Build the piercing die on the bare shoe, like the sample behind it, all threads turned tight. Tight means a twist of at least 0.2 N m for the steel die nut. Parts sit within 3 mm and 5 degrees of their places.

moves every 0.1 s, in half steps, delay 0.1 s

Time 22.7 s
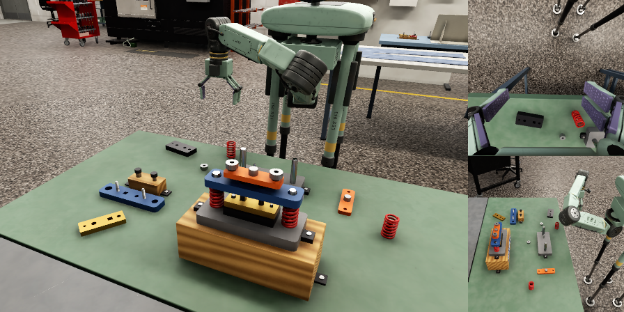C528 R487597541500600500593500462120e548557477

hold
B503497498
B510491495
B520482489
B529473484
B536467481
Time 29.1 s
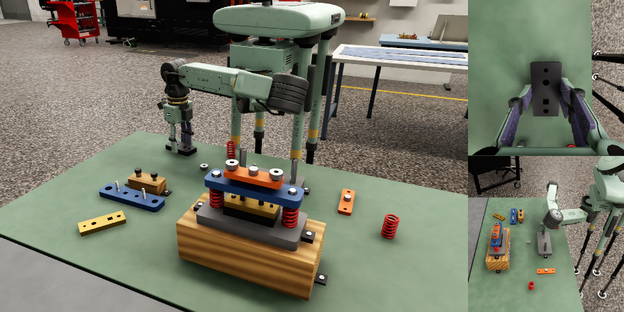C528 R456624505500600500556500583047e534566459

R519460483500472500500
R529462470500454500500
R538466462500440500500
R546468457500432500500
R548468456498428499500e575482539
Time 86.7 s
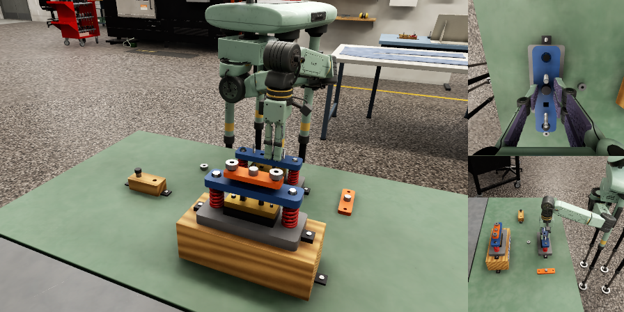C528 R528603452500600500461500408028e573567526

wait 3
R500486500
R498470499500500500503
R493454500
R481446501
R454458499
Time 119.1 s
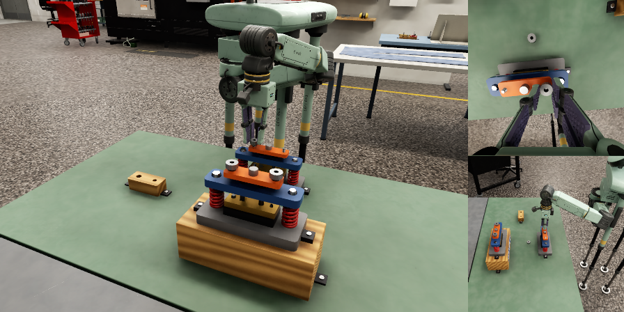C528 R515595458500600500419500558022e569563523

R498502499500624500500e500500500
R498502499500620500500e500506496
R498502499500622500500e502502501
R497502501500624500500e500500500
R497502501500622500500e499496502
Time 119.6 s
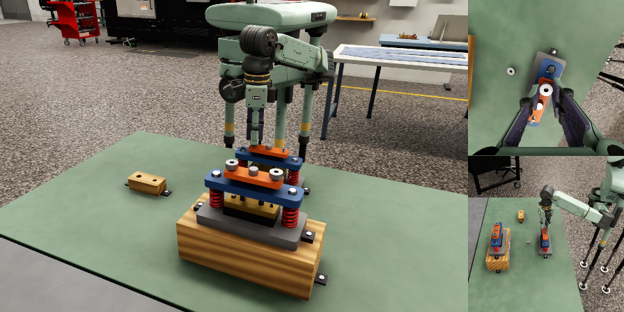C528 R515595457500600500518500598022e569563524

R497502501500622500500
R497502501500620500500e500500500
R497502501500620500500e500500500
R499502502500620500500e501494505
R499502502500620500500e501504498
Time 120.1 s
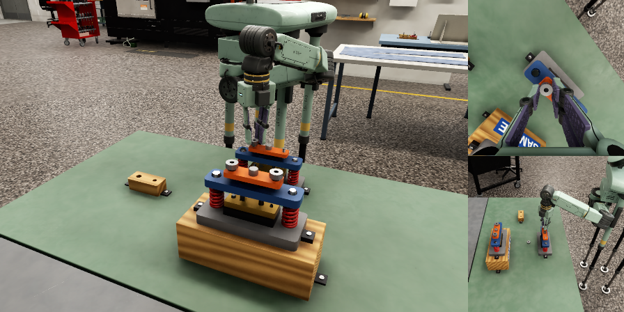C528 R514595457500600500596500527022e569563524

R499502502500612500500
R499502502500598500500
R499500502500560500500
R499500502502522501500
hold
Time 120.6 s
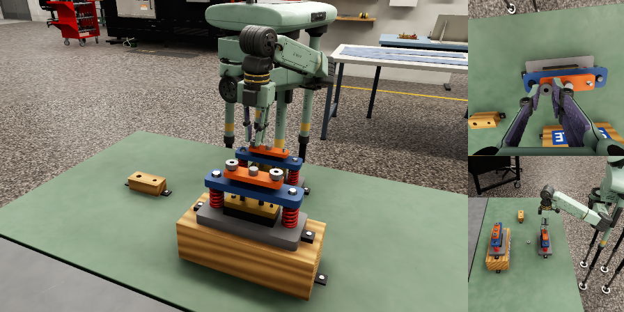C528 R514595458500600500587500451022e569566522

hold
R500500500500460500510
R500500500500418500505
R500498500500392500500e497464517
R500496500500382500500
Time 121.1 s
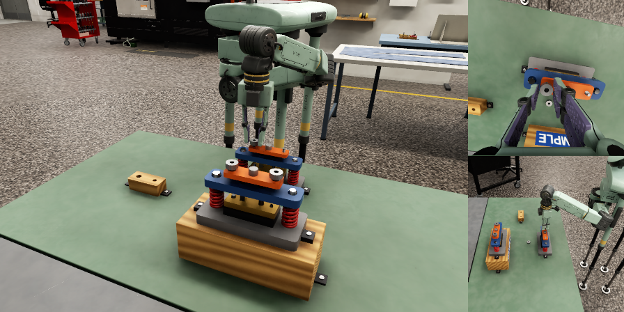C528 R514595458500600500599500487027e569565523

R500496500500380500500
R500500500499378502500e499488506
R501500498499378502500e501504498
R500500500500378500500e501504498
R500500500502380501500e498500499
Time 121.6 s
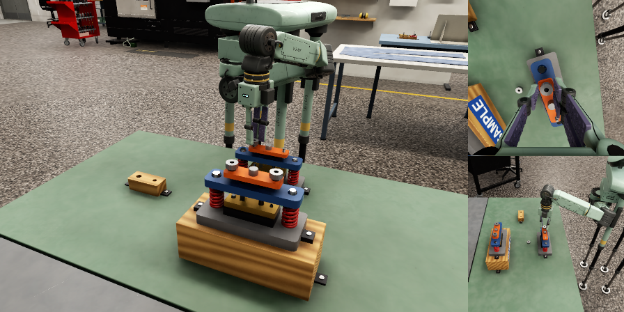C528 R514595457500600500546500589027e568559525

R500500500500380500500e500500500
R501500498500380500500e500502500
R500500500500378500500e500500500
R500500500500380500500e502502501
R500500500500378500500e502500501
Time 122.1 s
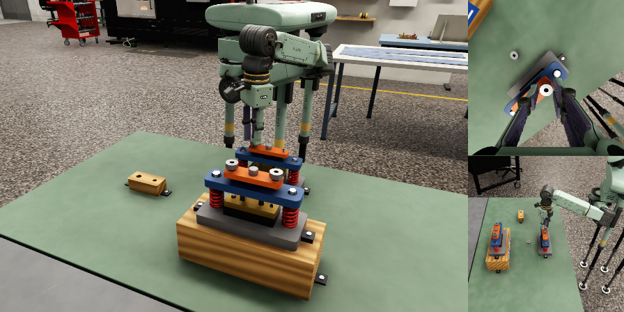C528 R514594457500600500442500581027e568559525

R500500500500378500500e502502501
R502500501500378500500e500500500
R501500503500376500500e500500500
R499500502500378500500e502500501
R500500500500380500500e500500500
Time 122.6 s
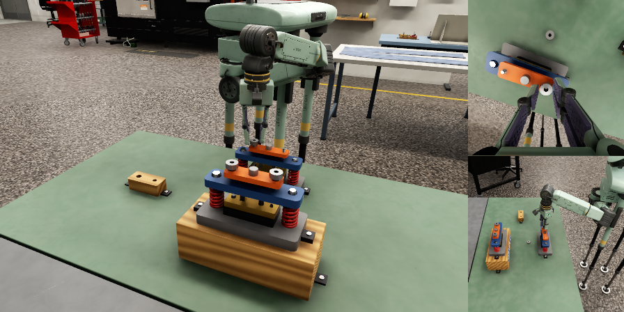C528 R515595458500600500400500494027e568559526

R500500500500378500500e500500500
R500500500500378500500e500500500
R500500500500380500500e500500500
R500504500500388500500e500500500
R500504500500410500486e500500500
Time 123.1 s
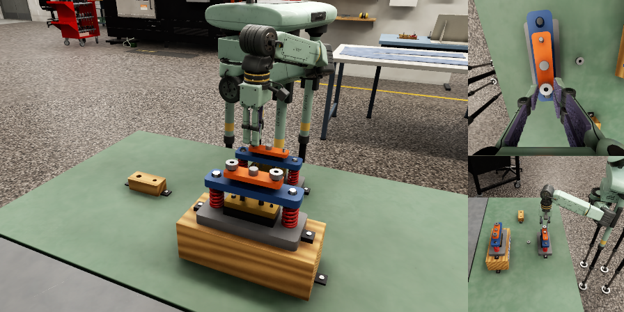C528 R514595458500600500460500408027e568559526

R500502500500480500500
R500500500500556500500
R500500500500602500500
R500500500500618500500e501514494
R500500500500618500500e499506495
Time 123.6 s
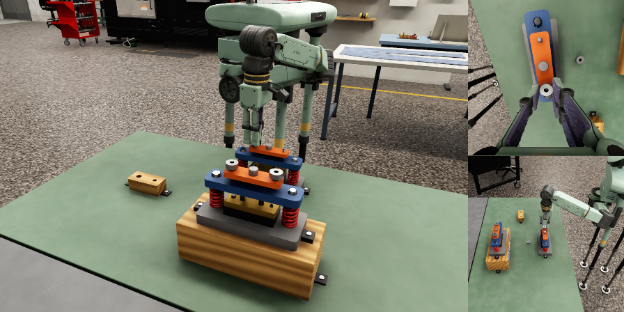C528 R515595458500600500439500421022e569562524

R500500500500620500500e499496502
R498500499500624500500e499502497
R498500499500624500500e500498500
R498500499500620500500e500500500
R498500499500622500500e499496502
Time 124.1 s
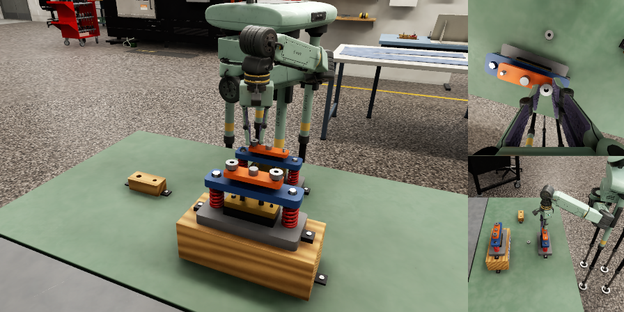C528 R515595458500600500402500518022e569563524

R498500499500624500500e500500500
R498500499500624500500e499504497
R498500499500624500500e500500500
R498500499500624500500e500500500
R497500501500622500500e499496502
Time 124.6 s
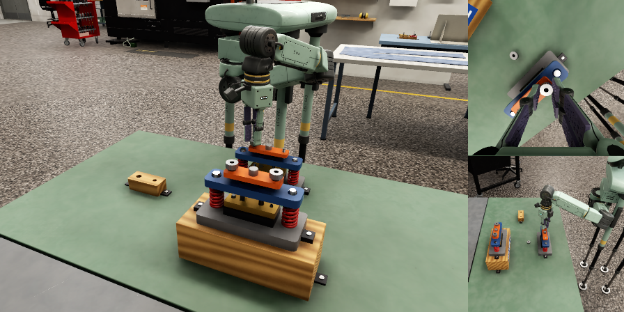C528 R515595457500600500474500597022e569563524

R497500501500620500500
R497500501500622500500e500498500
R497500501500624500500e500500500
R499500502500622500500e500492504
R499500502500622500500e501504498
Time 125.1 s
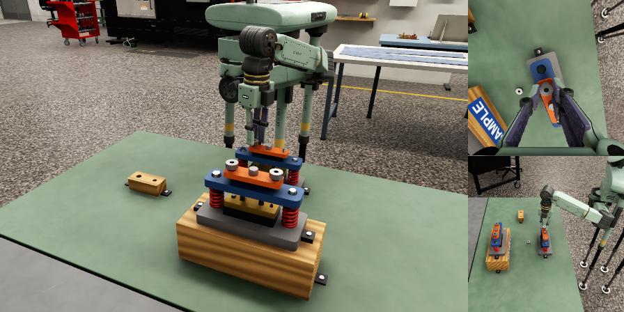C528 R514595457500600500575500566022e569563524

R499500502500620500500e500498500
R499500502500622500500e499502497
R499500502500614500500
R499500502500598500500
R499500502500560500500
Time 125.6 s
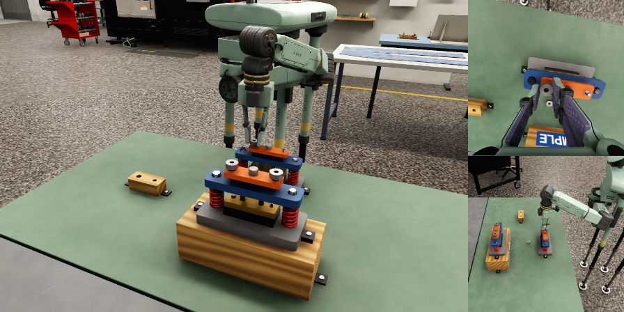C528 R514595458500600500594500467022e569564523

hold
R500500500500504500500
hold
hold
R500500500500460500510
R500500500500418500505e497472512
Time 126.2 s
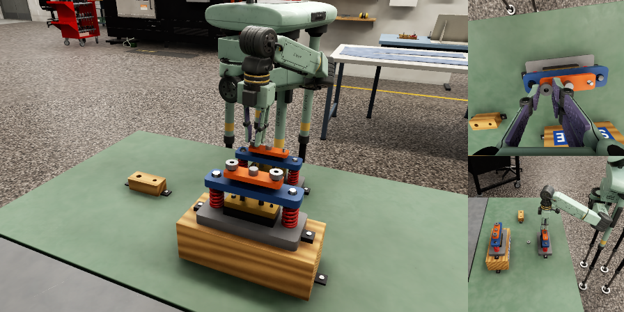C528 R514595458500600500587500450022e569566522

R500498500500394500500
R500494500500382500500
R500496500500380500500
R500498500500378500500e497486505
R500500500500380500500e500502500
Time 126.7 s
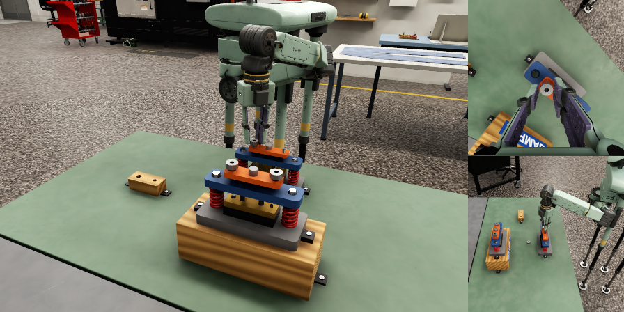C528 R514595458500600500591500541027e568558526

R501500498499378502500e501504498
R501500498500378500500e500500500
R500500500500380500500e500500500
R500500500500378500500e500500500
R502500501500376500500e502502501
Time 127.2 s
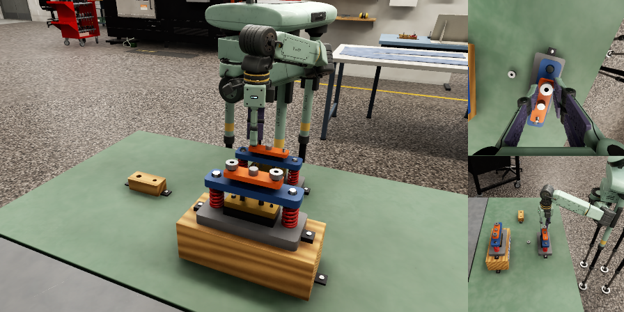C528 R514595457500600500505500600027e568558526

R502500501500376500500e502500501
R500500500500378500500e502502501
R500500500500378500500e500500500
R500500500500380500500e500502500
R500500500500380500500e500500500
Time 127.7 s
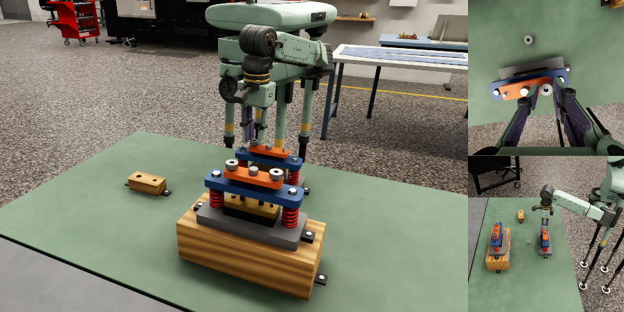C528 R515595457500600500407500537027e568558526

R499500502500380500500e500500500
R499500502500378500500e502500501
R500500500500380500500e500500500
R500502500500388500500e500502500
R500506500500408500486
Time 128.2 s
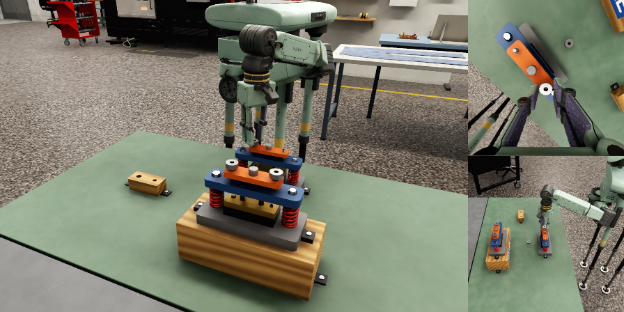C528 R514595458500600500418500443027e568558526

R500504500500482500500
R500500500500556500500e504524489
R500500500500600500500
R501502498500614500500e502518489
R500502500500618500500e501504498
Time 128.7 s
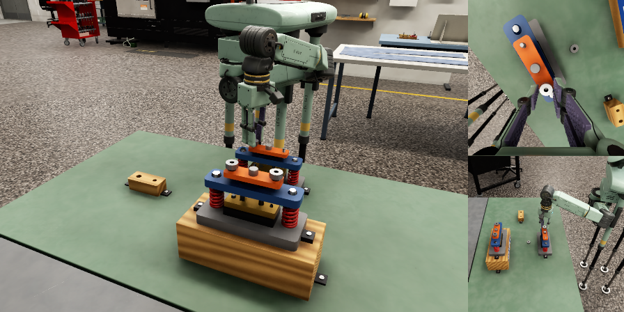C528 R515595458500600500411500455024e569563524

R500500500500620500500e499496502
R498500499500624500500e500500500
R498500499500624500500e499504497
R498500499500622500500e500500500
R498500499500620500500e500500500
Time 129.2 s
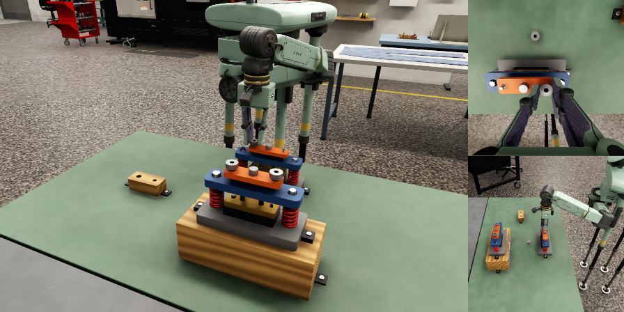C528 R515595458500600500414500551022e569563524

R498500499500624500500e501496503
R498500499500620500500
R498500499500622500500e501498503
R497500501500624500500
R497500501499622502500e501494505
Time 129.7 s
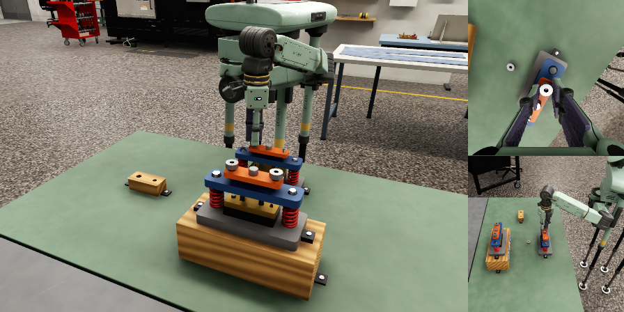C528 R515596457501600500507500600022e569563523

R497500501502620501500
R499500502500620500500e501496503
R499500502500624500500e500498500
R499500502500622500500e500492504
R499500502500618500500e500500500
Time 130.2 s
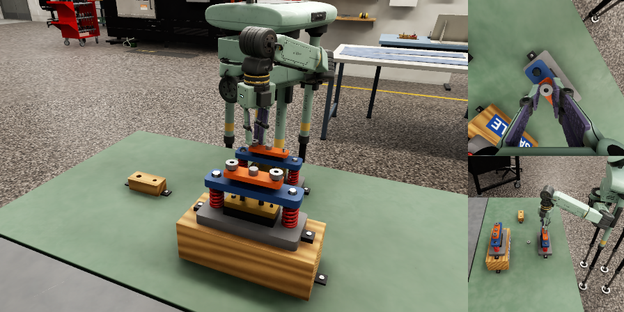C528 R514596457500600500593500537022e569563524

R499500502500612500500
R499500502500598500500
R499500502500560500500
R499500502500524500500
hold
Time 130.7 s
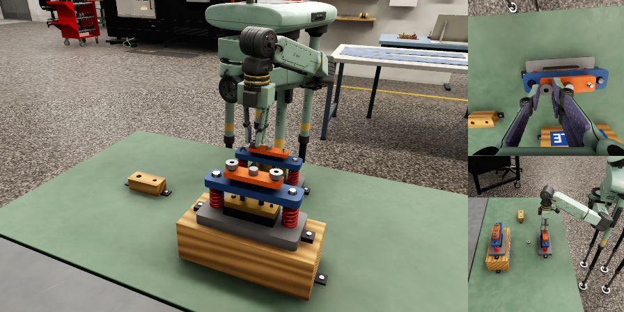C528 R514596458500600500588500452022e569566522

hold
R500500500500460500510
R500498500500418500505e497472512
R500496500500392500500
R500492500500382500500
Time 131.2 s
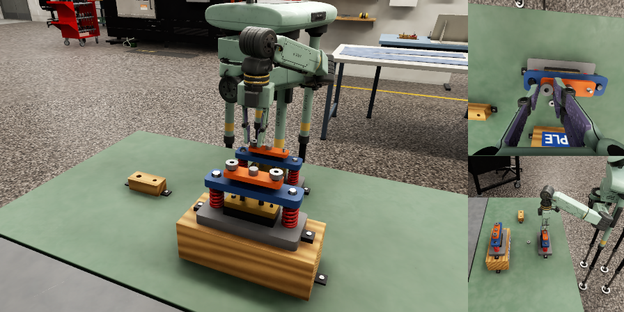C528 R514596458500600500597500476027e569564523

R500494500500380500500e496474511
R500498500500380500500e499490506
R501502498500378500500e499498502
R501500498500376500500e500502500
R500498500499378502500e502500501
